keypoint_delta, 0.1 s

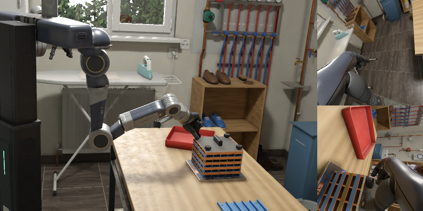R 212 617 1680, 66 75 -6, 9 0 100, 22, tips 17 21 106, 17 72 108, 6 44 74, -10 41 64, -22 40 58. L -467 382 2100, 0 100 0, -67 0 -74, 96, tips 15 12 123, 21 -106 124, 4 -106 125, -13 -107 122, -28 -104 102. Base. Camera 746, 2 28 96, 100 -6 0

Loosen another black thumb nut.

R499496500501500504500500496t500500500i500500500m500500500r500500501l500499501 L500500500500500500500500500 B500500500
